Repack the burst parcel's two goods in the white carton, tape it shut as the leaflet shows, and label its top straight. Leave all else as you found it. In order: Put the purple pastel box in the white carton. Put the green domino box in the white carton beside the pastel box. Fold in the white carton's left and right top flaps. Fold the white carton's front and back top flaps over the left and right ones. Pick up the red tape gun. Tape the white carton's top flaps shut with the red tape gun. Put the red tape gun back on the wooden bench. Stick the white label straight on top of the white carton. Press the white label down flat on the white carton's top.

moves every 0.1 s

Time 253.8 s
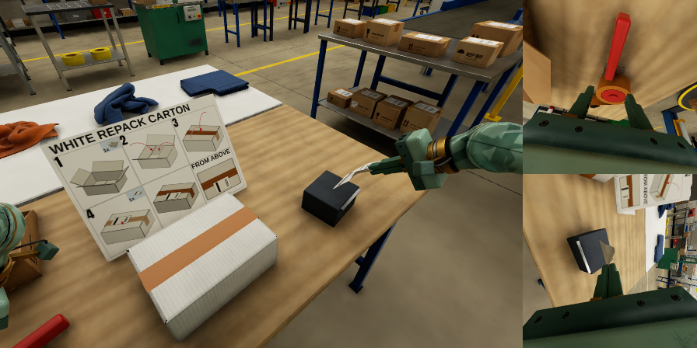C541 R562594363443564552453423543000e631546273 L391616279468587463575500434056e370554239 E486541

R500499499
B501494507
B504483518
B507471531
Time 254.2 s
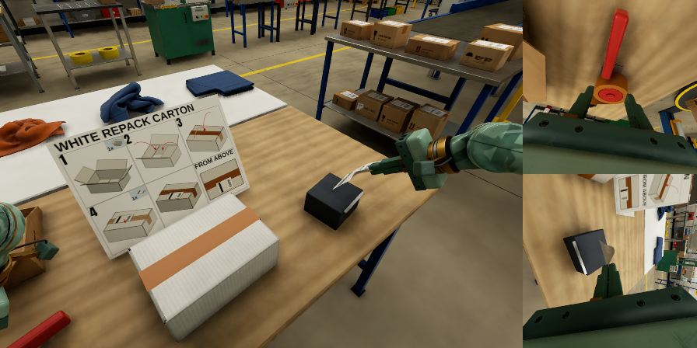C541 R563594363443564552453423543000e631546272 L391616279468587463575500434056e369554241 E486541

B509460541
B511452550
B513447557
B514443561
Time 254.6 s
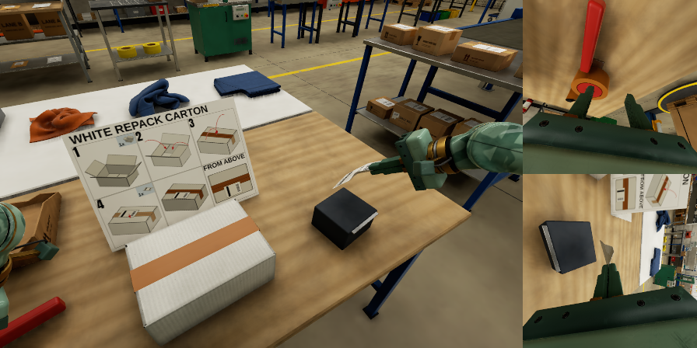C541 R562594363443564552453423543000e629546269 L391616279468587463575500434056e367554242 E486541

B514442561
B514444559
B513449554
B511456547
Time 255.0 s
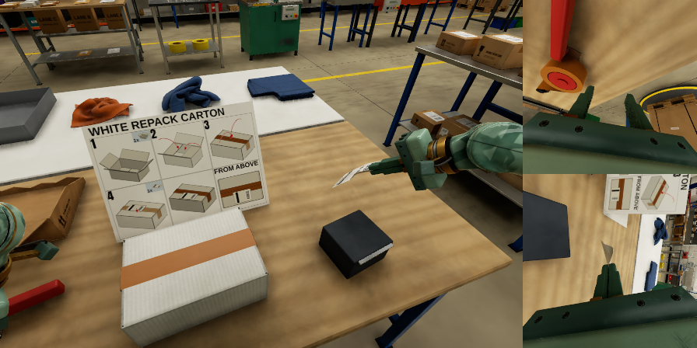C541 R562594363443564552453423543000e629546270 L391615279468587463575500434056e367554241 E486541

B508466537
B505477525
B502489512
hold
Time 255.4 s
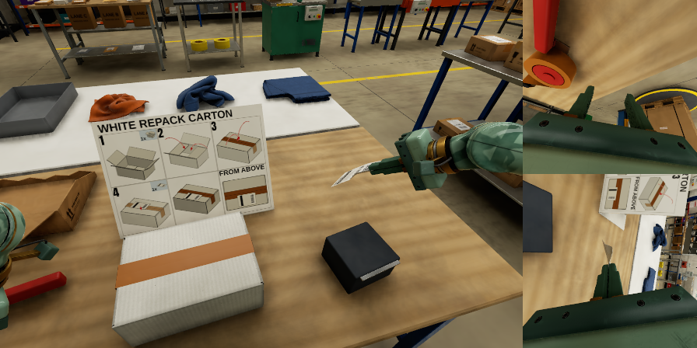C541 R562594363443564552453423543000e630546273 L391615279468587463575500434056e369554239 E486541

hold
hold
hold
hold
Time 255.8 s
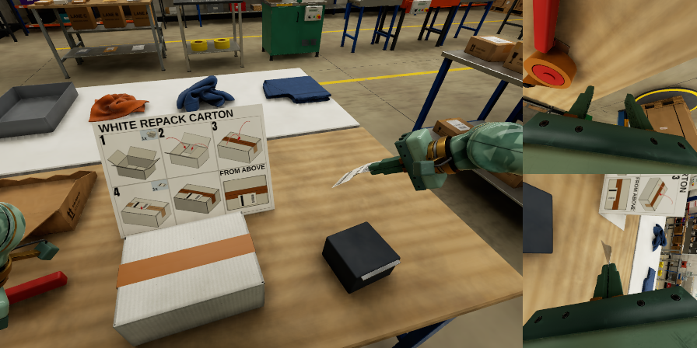C541 R562594363443564552453423543000e631546273 L391616279468587463575500434056e369554239 E486541

hold
R477491488500493501500 L508497502501488500494
R455484476501486503500 L518494505501476501487
R447483471501483503500 L521492506501472501500
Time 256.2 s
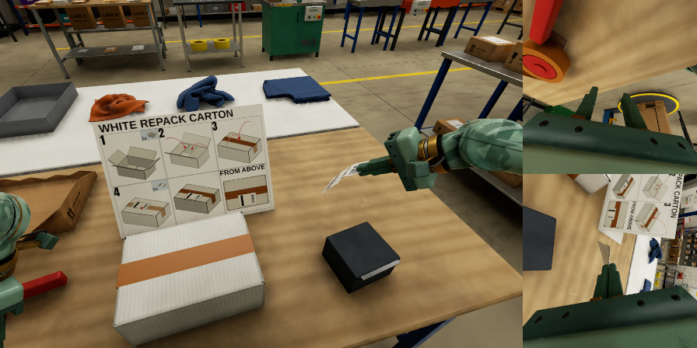C541 R550590357435562544449422536000e630546275 L396614280476587457588501453043e371553243 E486541

R446485470500483503500 L522492506501472500494
R446487470500483503500 L521493506501472500500
R445491470501482503500 L521493507501472501493
R445494470501482503500 L521493507501472501500
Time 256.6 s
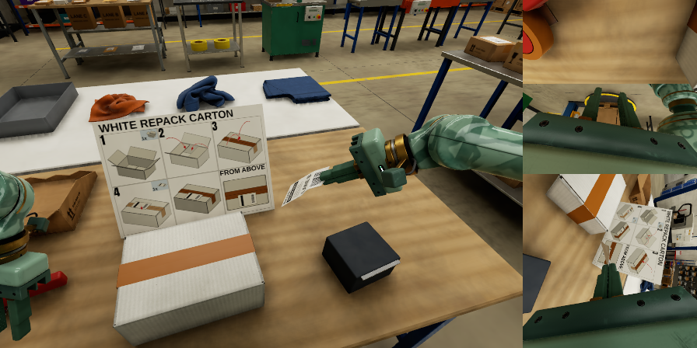C541 R527586344424559526445419521000e626549282 L405611283495588452600502494030e372549247 E486541

R446496469501483503500e481510526 L522492507502472500493
R446499469501483504500e479509527 L522492508502471500500
R447502469500483504500 L521493508501472500494
R447505469500482503500 L521493509501472500500
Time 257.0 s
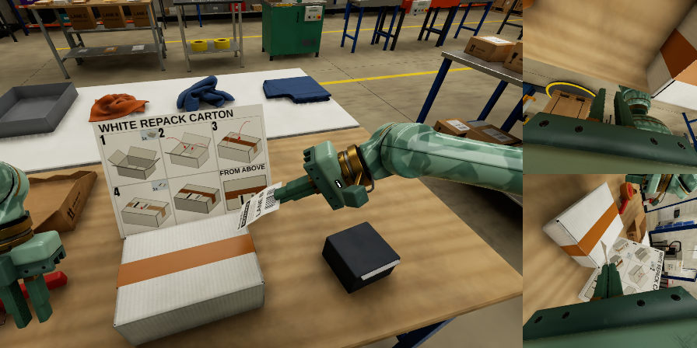C541 R503586330417555506445417506000e617554294 L415608287515588456593503536017e373547248 E486541

R448508469501483503500 L521493509501472501493
R449511469501483503500 L521493509501472501500
R450514469500483503500 L521492509502472500497
R451517470500484503500 L520492510502472500500
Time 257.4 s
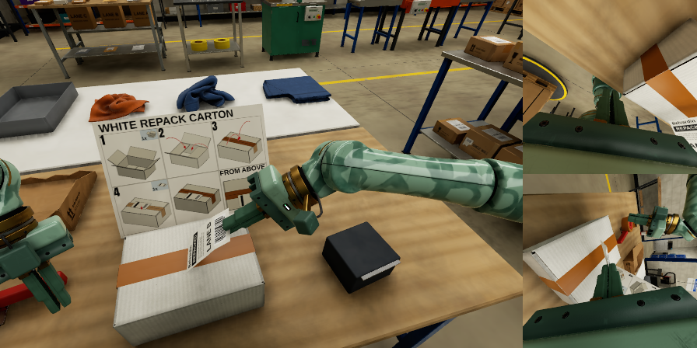C541 R481591316416552484449414492000e600562305 L424604291530589467570503572004e372546247 E486541

R455518473501485503500 L520493510501472500495
R473511483501491502500 L519493510501472500500
L520492510501472501500
L520491510501472501500
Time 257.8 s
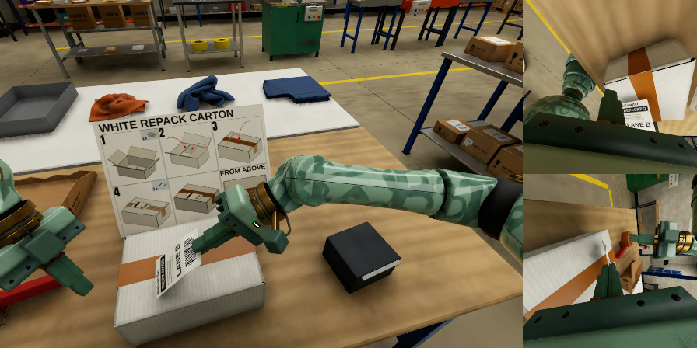C541 R471595310417550476452413486000e588569309 L433601296540590483533503594000e371545245 E486541

L519492510502472500500
L518493511502472500500e498494496
R500500500 L518493511501472500500e499492499
L519492510501472500500
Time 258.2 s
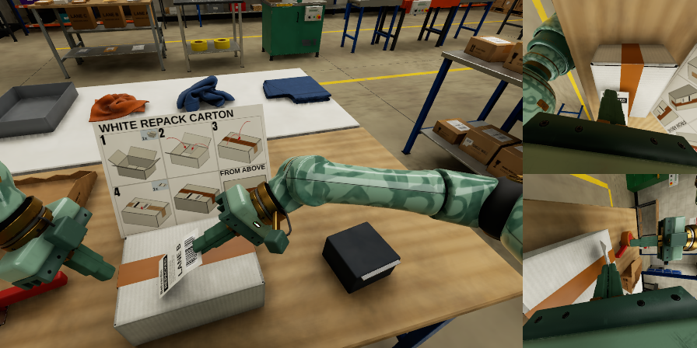C541 R471595311417550476452413486000e589569309 L440598300543590503491501600000e370543244 E486541

L517492510501474501500
L510495506501484500500
hold
L500499500500499500500
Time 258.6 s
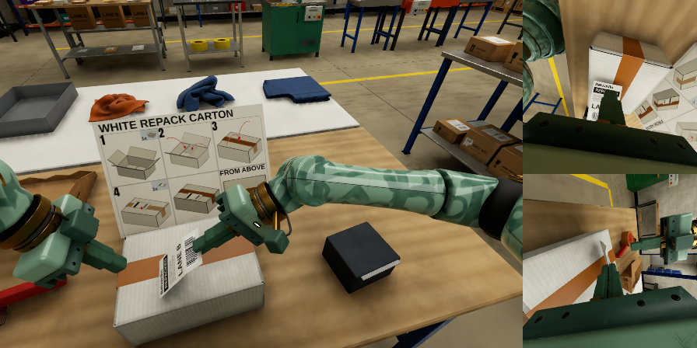C541 R471595311417550476452413486000e589569309 L444597303541590512472500596000e371541245 E486541

hold
hold
L500500499
hold
L499500499
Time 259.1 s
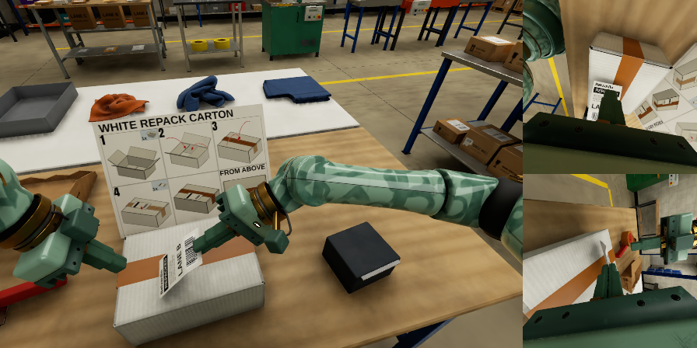C541 R471595311417550476452413486000e589569309 L444597303541591512472500596000e371541245 E486541

L499501499
hold
hold
hold
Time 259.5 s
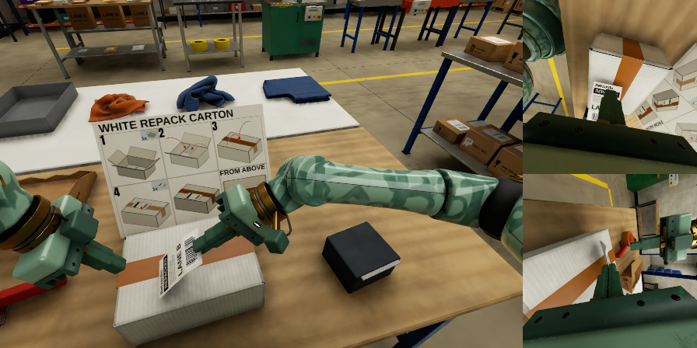C541 R471595311417550476452413486000e589569309 L444597302541591512472500596000e371541244 E486541

R502511497 L511505498
R503522496 L522511498
R504524497 L525516501
R504521499 L523520504
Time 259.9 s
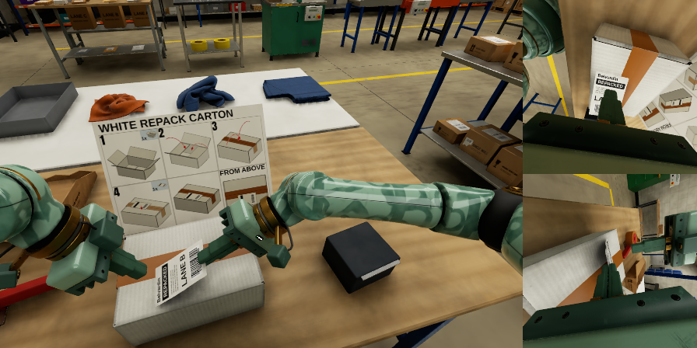C541 R472603310417550476452413486000e589573307 L451601302541591512472500596000e373543250 E486541

R504517500 L520523505
R504515501 L518523504
R505514501 L512519502
R504513500 L505515501
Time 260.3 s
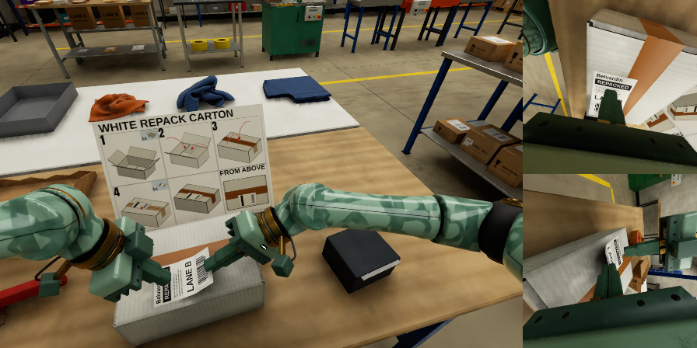C541 R474610310417550476452413486000e590576305 L459612304541591511472500596000e378549256 E486541

R502509500 L502514500
L501514500
L501508500
L500504500
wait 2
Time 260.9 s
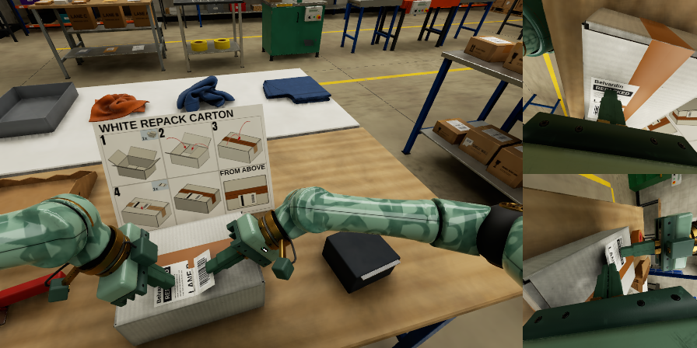C541 R474612310416550476452413486000e590578304 L459616305541590512472500596000e378552257 E486541

R501500499500499499512
hold
hold
R501499500500500500500
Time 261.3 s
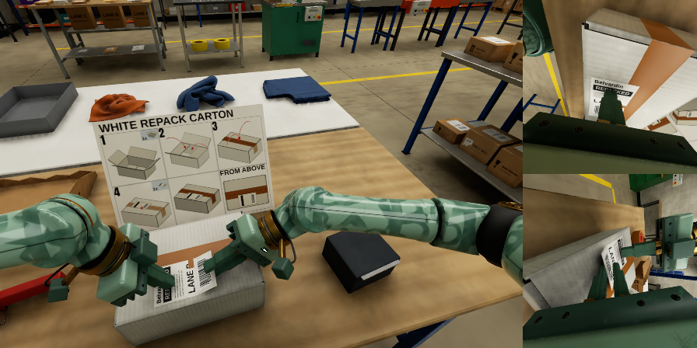C541 R474612310417550476452414486012e590578304 L459616305541590512472500596000e378552257 E486541

R507497502
R516494505
R523494507
R526495507
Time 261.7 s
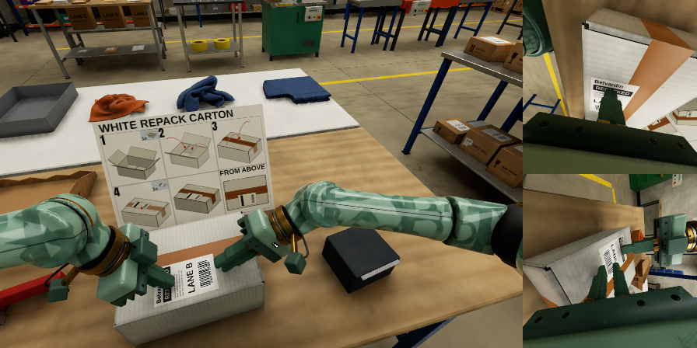C541 R479611312417550476452414486012e595576303 L459616305541590512472500596000e378552257 E486541

R525498507
R523502506
R517506505
R509511503
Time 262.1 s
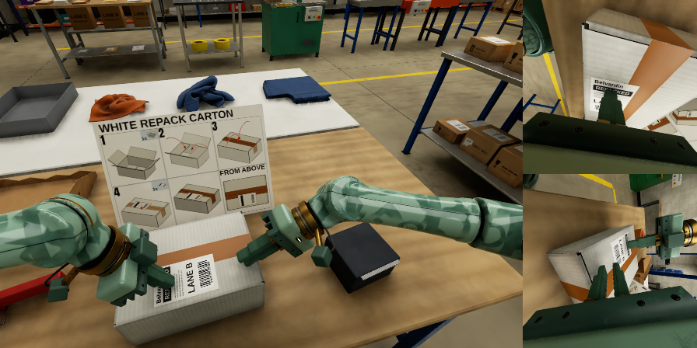C541 R490611315417550476452414485012e602574299 L459616305541591512472500596000e378552257 E486541

R503510502 L503504501
L509504502
L516504504
R500504500 L521505506
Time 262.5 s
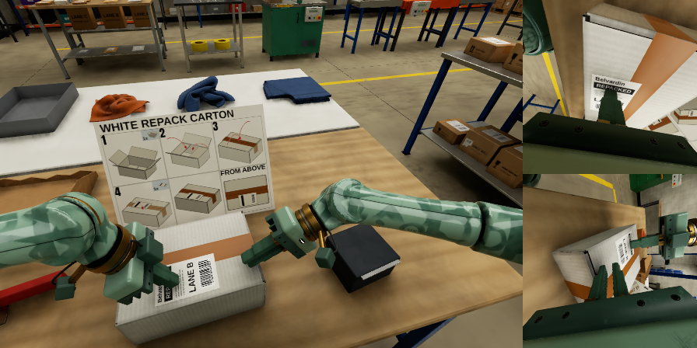C541 R491613315417550476452413486011e603575298 L462616306540591512472500596000e381552260 E486541

L524504508
L524504507e516501518
L523504507
R500500501500500500500 L499500501500500500510
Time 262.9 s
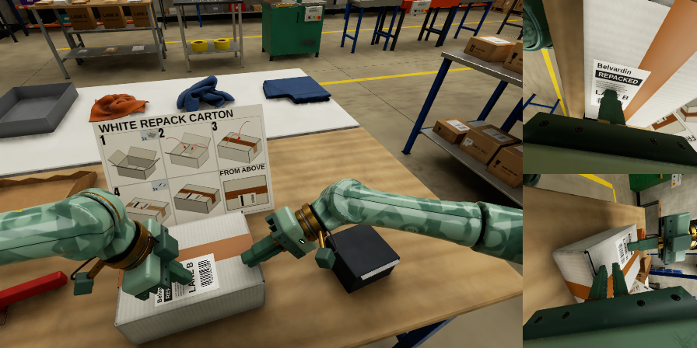C541 R491613315417550476453413485011e602575298 L466616307540591511472500596000e384552264 E486541

L500500501500500500505
L500500501
hold
hold
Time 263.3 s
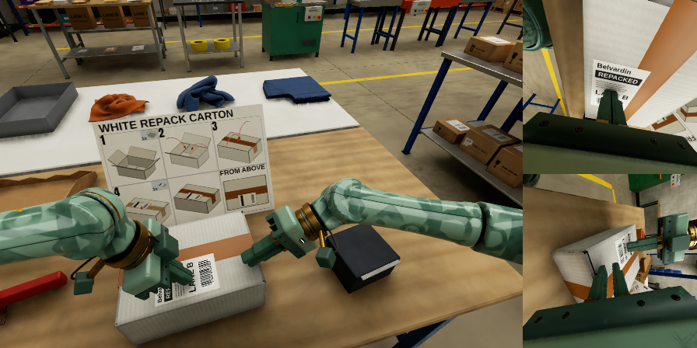C541 R491613315416549476453413486011e603575298 L467615307540591511472501596000e384552264 E486541

R500502500 L508495504
R500503500 L518491508501500500500
R500505500 L527494511
R500505500 L530500510
